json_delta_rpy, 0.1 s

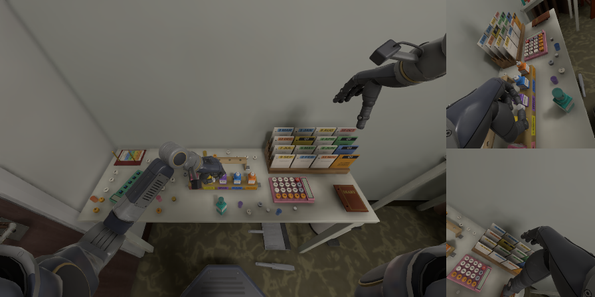R 484 -342 434, 0 0 -100, 100 0 0, 96, tips 15 -12 123, 21 106 124, 4 106 125, -13 107 122, -28 104 102. L 454 38 119, -1 0 -100, -46 89 1, 2, tips 18 -34 106, 19 -57 108, 6 -44 66, -10 -41 59, -21 -41 53. Base. Head 0 48. Camera 113 -1 694, 67 0 -74, 0 -100 0

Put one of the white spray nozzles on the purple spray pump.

{"right": {"position": {"x": -0.1, "y": -0.4, "z": 0.0}}, "left": {"position": {"x": 13.5, "y": -10.1, "z": -1.3}, "rotation": {"roll": 0.1, "pitch": 0.0, "yaw": 2.8}, "grip": 0.00}}
